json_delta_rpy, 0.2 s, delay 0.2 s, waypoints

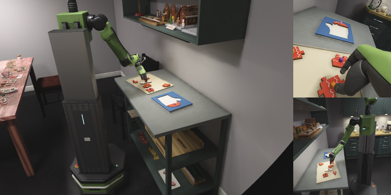R 313 -458 72, 6 -25 -97, -96 -27 1, 15, tips 15 26 125, 15 67 125, 6 44 74, -10 40 66. Base. Camera -1536 -588 835, 89 6 -45, 5 -100 -5

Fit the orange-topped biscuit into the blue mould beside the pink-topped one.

{"arm": {"position": {"x": 2.0, "y": -2.5, "z": -9.3}, "rotation": {"roll": 0.1, "pitch": -0.1, "yaw": 0.1}, "thumb": {"thumb_x": 0.1, "thumb_y": -0.2, "thumb_z": 0.0}, "index": {"index_x": -0.4, "index_y": 1.0, "index_z": 0.9}, "middle": {"middle_x": -0.1, "middle_y": 0.0, "middle_z": -0.4}, "ring": {"ring_x": 0.0, "ring_y": 0.1, "ring_z": -0.6}}}
